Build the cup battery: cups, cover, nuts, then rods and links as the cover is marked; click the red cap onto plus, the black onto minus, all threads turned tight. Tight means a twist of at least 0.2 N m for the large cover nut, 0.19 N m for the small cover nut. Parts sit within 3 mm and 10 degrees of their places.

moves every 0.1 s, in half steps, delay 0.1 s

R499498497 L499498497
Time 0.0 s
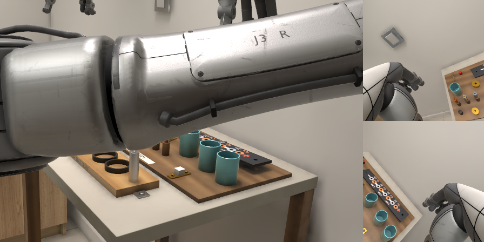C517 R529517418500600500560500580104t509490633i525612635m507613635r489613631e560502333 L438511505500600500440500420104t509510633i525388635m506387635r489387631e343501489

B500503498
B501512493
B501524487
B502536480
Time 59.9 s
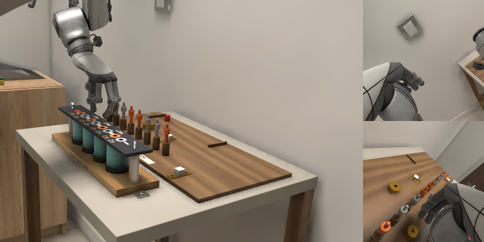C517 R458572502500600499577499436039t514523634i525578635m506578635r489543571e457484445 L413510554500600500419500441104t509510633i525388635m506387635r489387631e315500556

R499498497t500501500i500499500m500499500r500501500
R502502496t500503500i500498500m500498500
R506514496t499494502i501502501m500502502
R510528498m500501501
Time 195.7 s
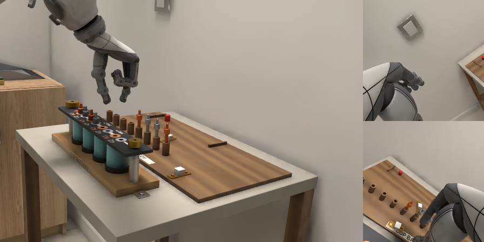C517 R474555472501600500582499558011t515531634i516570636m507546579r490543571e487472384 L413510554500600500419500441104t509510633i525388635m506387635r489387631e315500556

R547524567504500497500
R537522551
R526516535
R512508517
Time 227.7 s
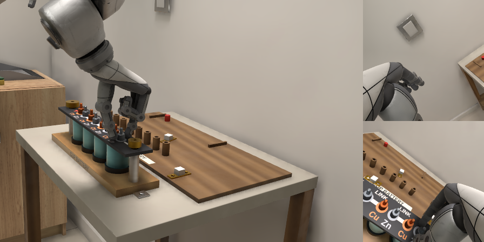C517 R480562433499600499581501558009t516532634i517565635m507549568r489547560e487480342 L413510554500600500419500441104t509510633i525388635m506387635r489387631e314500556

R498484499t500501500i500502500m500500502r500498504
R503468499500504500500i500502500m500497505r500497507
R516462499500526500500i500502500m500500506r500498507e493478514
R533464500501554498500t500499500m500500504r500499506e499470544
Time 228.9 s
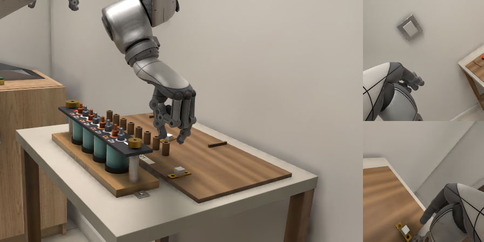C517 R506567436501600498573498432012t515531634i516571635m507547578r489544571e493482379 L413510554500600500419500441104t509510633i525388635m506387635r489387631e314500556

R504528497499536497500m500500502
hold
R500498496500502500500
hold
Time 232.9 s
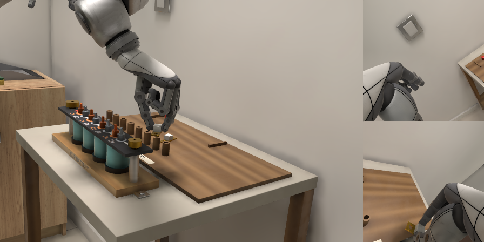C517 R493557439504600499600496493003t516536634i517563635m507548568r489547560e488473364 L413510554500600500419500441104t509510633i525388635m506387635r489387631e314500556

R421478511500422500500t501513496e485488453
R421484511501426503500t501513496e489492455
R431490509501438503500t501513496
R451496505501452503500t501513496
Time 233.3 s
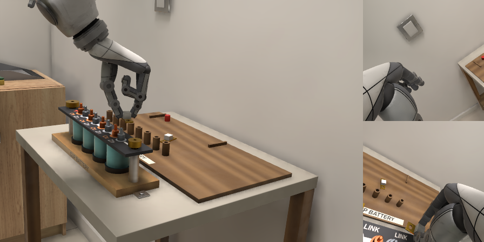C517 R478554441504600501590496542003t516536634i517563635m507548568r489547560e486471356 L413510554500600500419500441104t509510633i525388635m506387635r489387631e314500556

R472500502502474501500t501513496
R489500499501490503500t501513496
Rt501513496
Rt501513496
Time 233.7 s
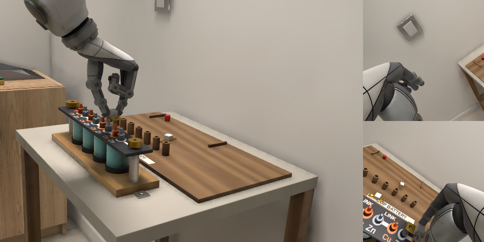C517 R475554441503600501584496554003t516536634i517563635m507548568r489547560e486472353 L413510554500600500419500441104t509510633i525388635m506387635r489387631e314500556

R499500497t501513496
R499506497502502501500t501513496
R498512495500504500500t501513496
R498514495t501513496
R499512497t501513496
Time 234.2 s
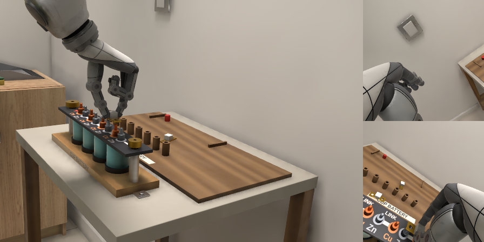C517 R474556441503600502585497552003t516536634i517563635m507548568r489547560e486472355 L413510554500600500419500441104t509510633i525388635m506387635r489387631e314500556

R498508499t501513496
Rt500513496
R499500497t500513496
Rt500513496
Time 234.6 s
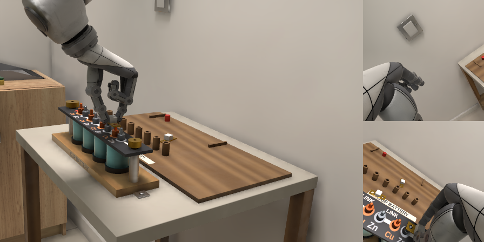C517 R474557441503600501585497552003t516536634i517563635m507548568r489547560e487473355 L413510554500600500419500441104t509510633i525388635m506387635r489387631e314500556

Rt500513496
Rt500513496
Rt500513496
Rt500513496
Rt500513496
Rt500513496
Rt500513496
Rt500513496
R499504497t502522492i504478491
R499512497t503531487i506469485
R498516499t503532486i505469484
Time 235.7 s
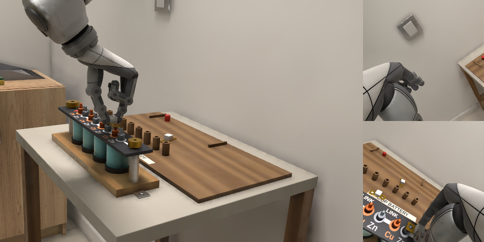C517 R475558441503600501585497552003t516537634i518563635m507548568r489547560e487473356 L413510554500600500419500441104t509510633i525388635m506387635r489387631e314500556

R498514499t503532486i505469484
R498512499t503532486
R499514497t503532486
Rt503532486
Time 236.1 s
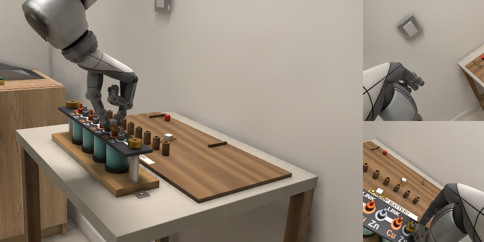C517 R474560441503600502585496552002t516537634i517562635m507548568r489547560e488474357 L413510554500600500419500441104t509510633i525388635m506387635r489387631e314500556

Rt503532486
R501512498500500500500t503532486
Rt503532486
Rt503532486
R501506498t503532486
R499500497t503532486
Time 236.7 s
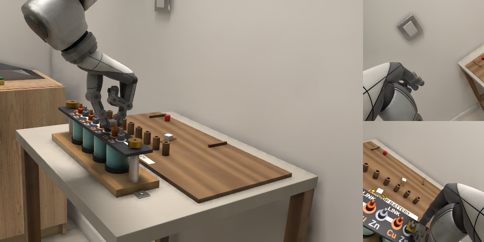C517 R474560441504600502585496552002t516537634i517562635m507548568r489547560e488474357 L413510554500600500419500441104t509510633i525388635m506387635r489387631e315500556

R499498497t502517494i503484494
Rt500501500i500499500
Rt500499500i500501500
R499498497
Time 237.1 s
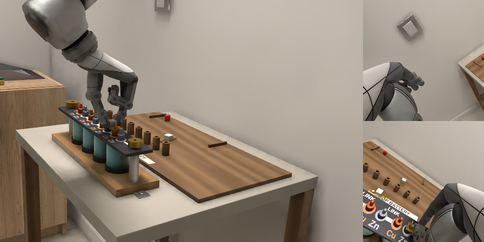C517 R474559441503600502585496552005t516535634i517564636m507548568r489547560e488474357 L413510554500600500419500441104t509510633i525388635m506387635r489387631e314500556

Rt500500499i500500499
Ri500500499
Rt499497500i499503500
R499498497i499504500
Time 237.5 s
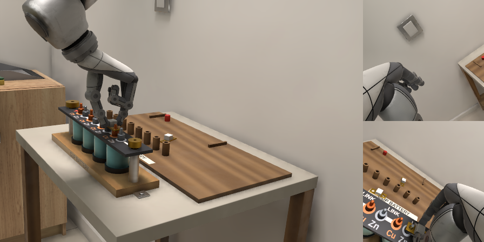C517 R475559441503600502585496552007t516534634i517566635m507548568r489547560e488474356 L413510554500600500419500441104t509510633i525388635m506387635r489387631e314500556

Rm500500501
Rm500500502r500498505
R499490497m500499507r500497507
R499476497m500499505r500497507e489488490
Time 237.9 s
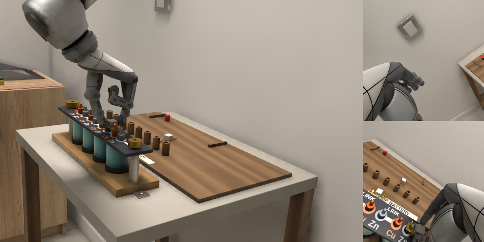C517 R475559441503600502585496552011t515531634i517569635m507548571r489545565e488474356 L413510554500600500419500441104t509510633i525388635m506387635r489387631e314500556

R499468511500498500500m500498505r500499505
R500474533500496500500i500500501m500498504r500500504
R501488563500494500500t500499500i500501500m500499504
R500502587502492501500i500501500
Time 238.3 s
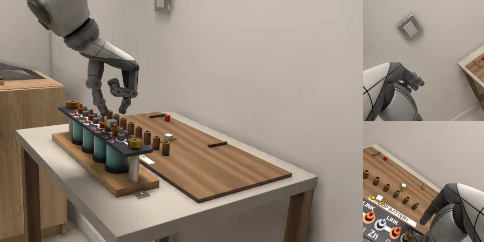C517 R475554448503600502584496554010t515531634i517570636m507545577r489544571e487471360 L413510554500600500419500441104t509510633i525388635m506387635r489387631e315500556

R500516602502490501500
R501530605500490500500m499501502e511514610
R499546595500490500500e511526605
R499562580503490499500e511536592
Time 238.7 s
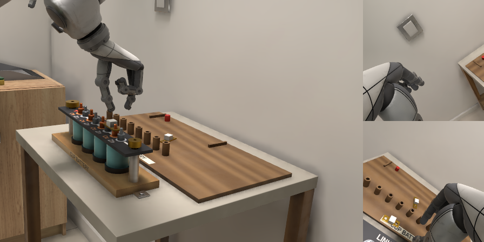C517 R475560469503600501580498560012t515530634i517571635m507546579r489544571e489474381 L413510554500600500419500441104t509510633i525388635m506387635r489387631e315500556

R500568555504490500500m500501501
R501560529503492499500
R500540509
R500518500
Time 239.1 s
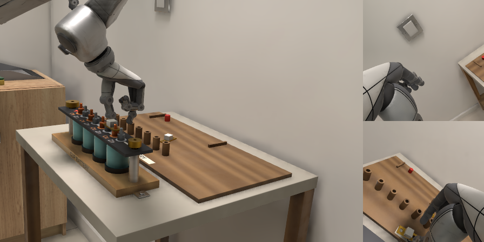C517 R475572477502600501577497564012t515531634i517571635m507547580r489544571e491481392 L413510554500600500419500441104t509510633i525388635m506387635r489387631e315500556

hold
hold
hold
R500514504502498501500
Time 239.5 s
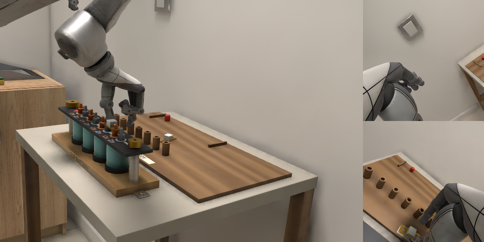C517 R475572477503600502577497564012t515531634i517571635m507547580r489544571e491481392 L413510554500600500419500441104t509510633i525388635m506387635r489387631e314500556

R500530509
R501538507
R499534502
R499522497
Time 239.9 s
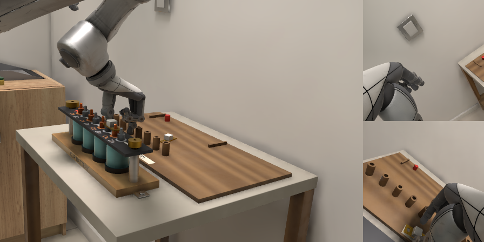C517 R475579479502600502576497564012t515531634i517571635m507547580r489544571e492485395 L413511554500600500419500441104t509510633i525388635m506387635r489387631e314500556

hold
hold
Rt500501500i500499500
Rt501504500i500496500
hold
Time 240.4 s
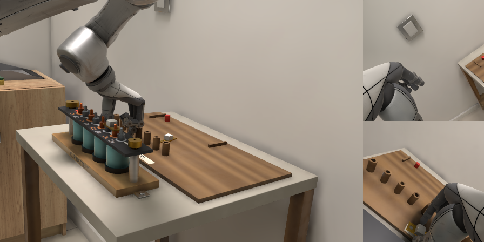C517 R475580479502600503576497564011t515531634i517570635m507547580r489544571e492486396 L413510554500600500419500441104t509510633i525388635m506387635r489387631e314500556

Rt501504500i500495500
Rt500503500i500495500
Rt500503500i500495500
Rt499500500i500498500
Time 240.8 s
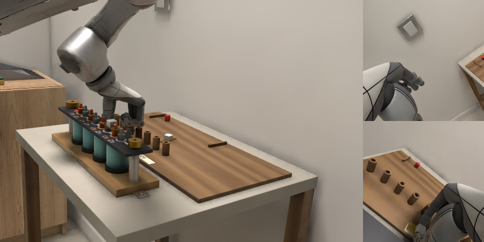C517 R475580479502600503576497564005t516535634i517565636m507547580r489544571e492486396 L413510554500600500419500441104t509510633i525388635m506387635r489387631e314500556

Rt500506498i501494498m500500499r500500499
Rt501511497i502489496m500500496r500500497
Rt501514495i502487495
Rt501514496m500500497r500500497
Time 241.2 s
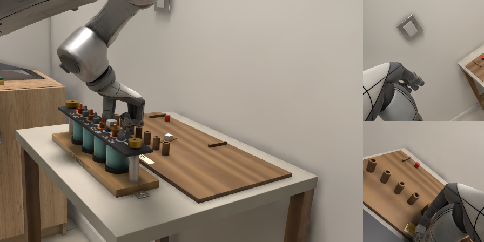C517 R475580479502600503576497564003t516536634i517563635m507547578r489544569e492486396 L413510554500600500419500441104t509510633i525388635m506387635r489387631e314500556

Rt501515496i502487496m500500497r500500497
Rt501514496m500500497r500500497
Rt501514496m500500497r500501497
Rt501514496i502486495m500500497r500501497
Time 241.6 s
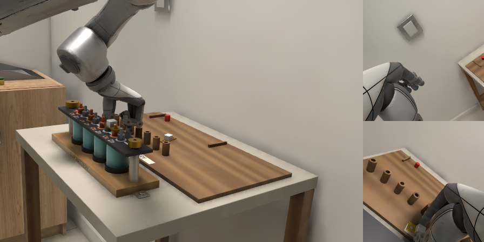C517 R475580479502600503576497564003t516536634i517563636m507547574r489544565e492486396 L413510554500600500419500441104t509510633i525388635m506387635r489387631e314500556

R499498497t501514496m500500497r500501497
R499492497t501514496m500500497r500501497
R500480496t501514495m500500497
R497454492500504500500t501514495m500501497r500501498
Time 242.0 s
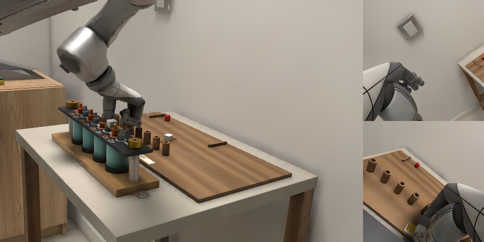C517 R475579479502600503576497564003t516536634i517563636m507548570r489545561e492485395 L413510554500600500419500441104t509510633i525388635m506387635r489387631e314500556

R495432487500506500500t501514495r500501499e485458480
R490418475500508500500t501514496
R485418457500510500500t501514496
R480428439500510500500t501514496
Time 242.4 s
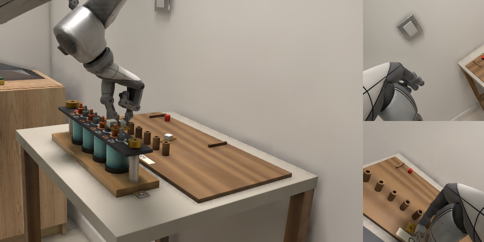C517 R474566475503600503579496561003t516536634i517563636m507549568r489546560e489476388 L413510554500600500419500441104t509510633i525388635m506387635r489387631e314500556

R477442427500510500500t501514495
R473460423500510500500t501514495
R472474424499510502500t501514496
R479488439t501514496e490484462
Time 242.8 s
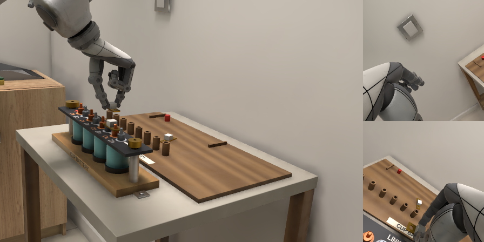C517 R469555461503600503583496555003t516536634i517563636m507549568r489546560e487470376 L413510554500600500419500441104t509510633i525388635m506387635r489387631e314500556

R484494455497504501500t501514496e492490474
R492498474t501514495i502487495
R496500489500502500500t501514495
Rt501514495
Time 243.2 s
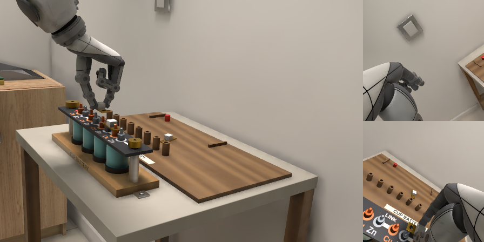C517 R466554454503600503585496553003t516536634i517563635m507549568r489546560e486468372 L413510554500600500419500441104t509510633i525388635m506387635r489387631e314500556

Rt501514496
Rt501514496
R498504495498498499500t501514496
R498512495498494499500t501514496
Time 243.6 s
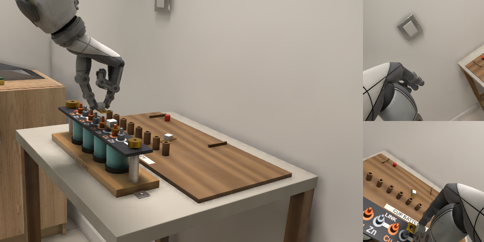C517 R466554454503600503585496553003t516536634i517563635m507549568r489546560e486468372 L413510554500600500419500441104t509510633i525388635m506387635r489387631e314500556

R498514495t501514496
R499512497t501514496
R499508497t501514496
Rt501514495
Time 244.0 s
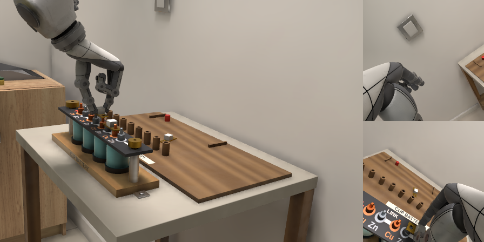C517 R466557453503600502584497555003t516536634i517563635m507549568r489546560e487470373 L413510554500600500419500441104t509510633i525388635m506387635r489387631e314500556

Rt501514495
Rt501514496
R499500497t501517495i503483494
R499506497t503527489i505474488m500500501r500500501
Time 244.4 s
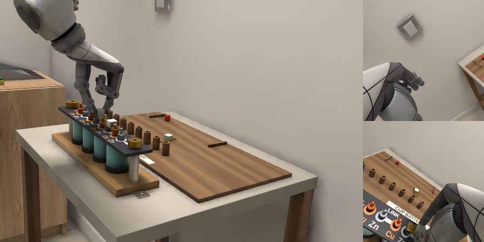C517 R466557453503600502584497555003t516536634i517563635m507549568r489546560e487470373 L413510554500600500419500441104t509510633i525388635m506387635r489387631e314500556

R499512497t503532486i506469485
R500514496t503532485i506468484m500500499
R500514496t503532486m500500499
R502514496t503531486r500500499
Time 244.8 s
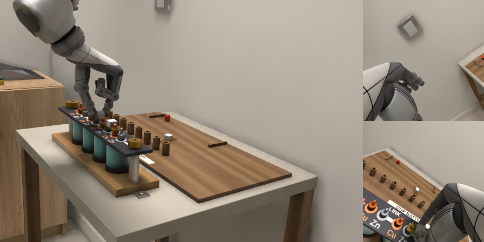C517 R466559453503600502584496555002t517538634i518563635m507549568r489546561e487471374 L413510554500600500419500441104t509510633i525388635m506387635r489387631e314500556

R501514498t503531486
R501512498t504531486
Rt504531486
Rt504531486
Rt504531486
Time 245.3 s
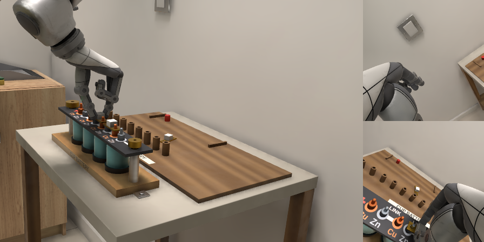C517 R466560453503600502584496555002t517538634i518563635m507549568r489546560e487471374 L413510554500600500419500441104t509510633i525388635m506387635r489387631e315500556

Rt504531486
R499502497t504531486
R499496497t502524490i504475489
Rt501508497i501491497
Rt500499500i499500500
R499498497i500501500
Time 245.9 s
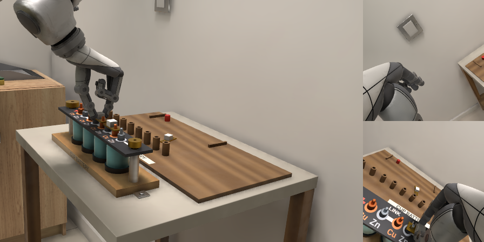C517 R466559453503600502584497555004t516536634i518564635m507549568r489546560e487471374 L413511554500600500419500441104t509510633i525388635m506387635r489387631e314500556

Ri500501500
Rt500500499
Rt500498500i500502500
Rt500497500i500504500
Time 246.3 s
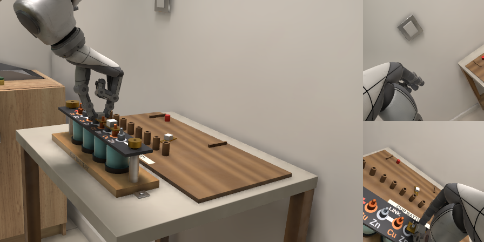C517 R466559453503600502584497555006t516535634i517566636m507549568r489546560e487471374 L413510554500600500419500441104t509510633i525388635m506387635r489387631e314500556

R499498497
R499496497m500500502r500499503
R499482497i499500499m500500504r500498506
R503470499500502500500i499500500m500498506r500497507
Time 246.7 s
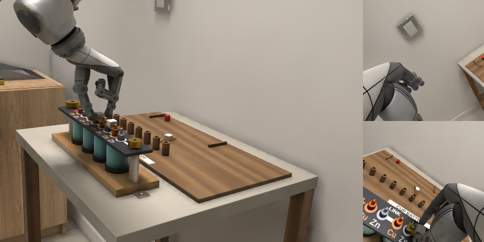C517 R466559453503600502584497555010t516532634i517570636m507548569r489546562e487470373 L413510554500600500419500441104t509510633i525388635m506387635r489387631e314500556

R515470514500516500500m500499508r500498507e490484511
R534480532500534500500t500498500i500501500e490488544
R556492554500552500500t500498501m500500505r500500503e494498577
R569500569500564500500e494508599
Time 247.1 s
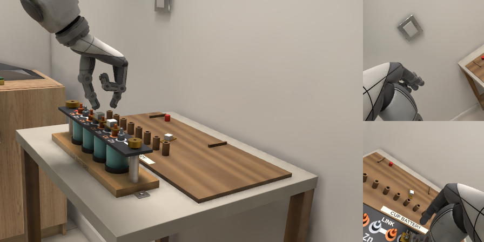C517 R471554458503600502591497541011t515531634i517570635m507547577r489543570e485468380 L413510554500600500419500441104t509510633i525388635m506387635r489387631e315500556

R577510575500572500500
R578518573501572498500
R577528570499572497500
R573536569499572497500
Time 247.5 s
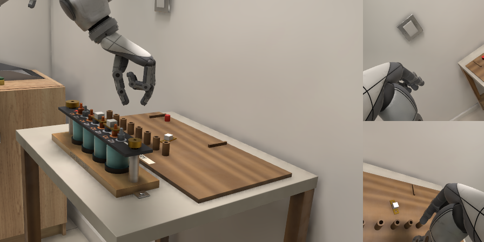C517 R486556473502600500600498492012t515530635i517571635m507547579r489543571e484474402 L413511554500600500419500441104t509510633i525388635m506387635r489387631e314500556

R565550563501570498500m499500501
R555560551502566496500
R536560531502552496500
R518550513501538498500
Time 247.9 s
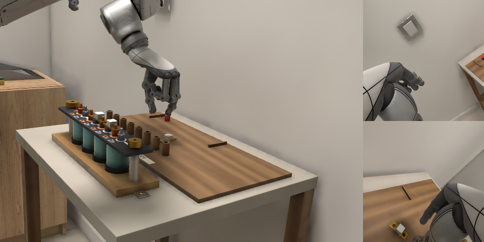C517 R499567486502600498585497447012t515530635i517571635m506547580r489543571e482488421 L413511554500600500419500441104t509510633i525388635m506387635r489387631e314500556

R505528503501520498500
hold
hold
hold
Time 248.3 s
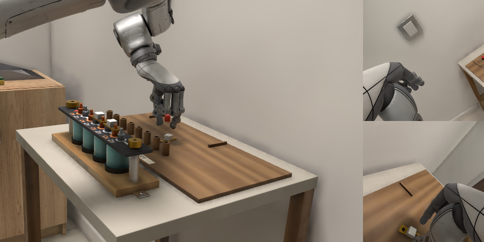C517 R500572487503600497577496437012t515530635i517571635m506547580r489543571e481491424 L413510554500600500419500441104t509510633i525388635m506387635r489387631e314500556

R505514498502502501500
R512530499
R510540498
R504534497
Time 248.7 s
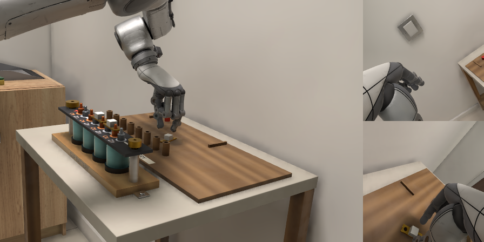C517 R501576487502600498577497436012t515530635i517571635m506547580r489543571e482495425 L413510554500600500419500441104t509510633i525388635m506387635r489387631e314500556

R499522497
hold
hold
Rt500503500i499499500
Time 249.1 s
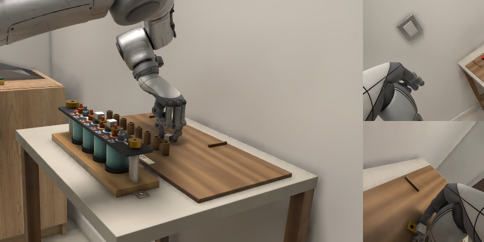C517 R502580487502600498577497436012t515530635i517571635m506547580r489543571e482497425 L413510554500600500419500441104t509510633i525388635m506387635r489387631e314500556

Rt501506500i500496500
Rt501506500
Rt501506500i500495500
Rt501505500i500495500
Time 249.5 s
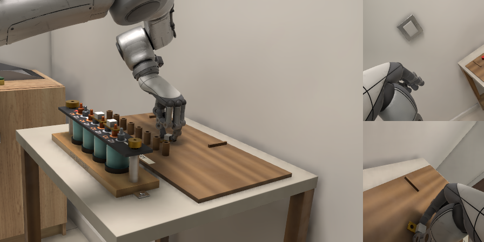C517 R502580487502600498577497436005t516536635i517567635m506547580r489543571e482496425 L413510554500600500419500441104t509510633i525388635m506387635r489387631e314500556

Rt500501500i500499500
Rt501506498i501494498m500500499
Rt501512496i502489496m501500497r500500497
Rt501515495i502486495
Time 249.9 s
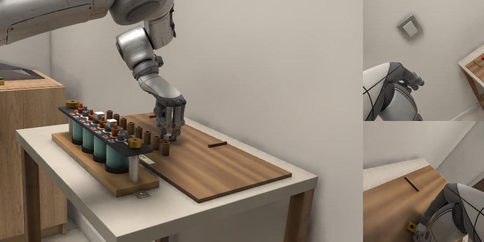C517 R502580487502600498577497436003t516537635i517566636m506547580r489543571e482496425 L413510554500600500419500441104t509510633i525388635m506387635r489387631e314500556

Rt501514495m500500496r500500497
Rt501515495i502486495m500500497r500500497
Rt501515495m500500497r500500497
Rt501515495m500500497r500501497
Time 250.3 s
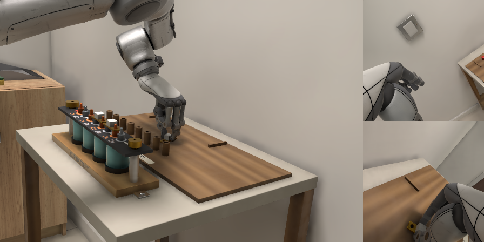C517 R502580487502600498577497436002t517538634i517565635m507547575r489543566e482496425 L413510554500600500419500441104t509510633i525388635m506387635r489387631e314500556

R499496497t501515495m500500497r500501497
R499490497t501515495m500500497r500501497
R495480496501498498500t501515495m500500497r500501497
R484460488501480498500t501515495m500500497
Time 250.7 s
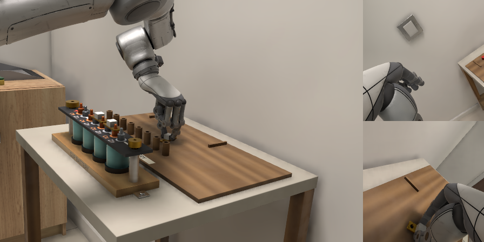C517 R502579487502600498577497436002t517538634i517565635m507547572r489544562e482495425 L413510554500600500419500441104t509510633i525388635m506387635r489387631e314500556

R468440480500458500500t501515495m500501497r500501499
R444432469500442500500t501515495r500502499e499422442
R425434462500434500500t501515495
R413442456499432502500t501515495
